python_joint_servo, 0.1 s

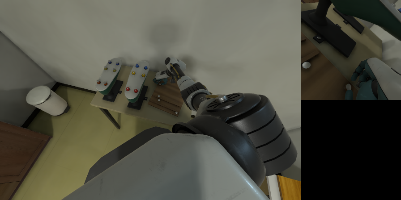R joints 26 28 49 62 -65 -75, 476 -405 20, 0 0 -100, 71 70 0, 11, tips 17 29 107, 17 66 108, 7 44 74, -10 40 66, -21 39 60. Torso joints 441. Base. Head -33 61. Camera 47 -41 785, 40 -26 -88, -54 -84 0
arm.servo_j([0.446, 0.488, 0.847, 1.082, -1.126, -1.317])
arm.gripper.move(0.011)
arm.move_thumb(0.017, 0.029, 0.107)
arm.move_index(0.017, 0.066, 0.108)
arm.move_middle(0.007, 0.044, 0.074)
arm.move_ring(-0.010, 0.040, 0.066)
arm.move_little(-0.021, 0.039, 0.060)
torso.move(0.441)
base.move(0.000, 0.000, 0.000)
head.move(-0.576, 1.067)

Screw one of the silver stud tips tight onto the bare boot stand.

arm.servo_j([0.470, 0.479, 0.785, 1.086, -1.109, -1.359])
arm.move_thumb(0.018, 0.028, 0.107)
arm.move_index(0.017, 0.065, 0.108)
arm.move_middle(0.007, 0.044, 0.073)
arm.move_little(-0.021, 0.039, 0.059)
